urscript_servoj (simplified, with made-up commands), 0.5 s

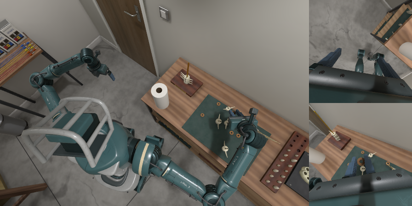R joints 113 110 -91 97 -71 69 -32, 383 -570 245, 71 23 -66, 30 -95 0, 23. L joints 118 50 -98 106 111 -98 57, 418 214 252, 0 0 -100, 0 -100 0, 110. Torso joints 252. Base. Camera 63 -352 1032, 31 24 -92, 30 -94 -14
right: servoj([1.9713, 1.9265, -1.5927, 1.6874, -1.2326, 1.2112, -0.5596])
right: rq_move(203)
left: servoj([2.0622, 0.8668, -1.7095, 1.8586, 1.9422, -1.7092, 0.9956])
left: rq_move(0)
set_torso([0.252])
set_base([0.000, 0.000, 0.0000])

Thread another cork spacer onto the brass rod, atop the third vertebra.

right: servoj([1.9230, 1.6629, -1.5305, 1.7177, -1.2608, 1.1579, -0.3516])
right: rq_move(218)
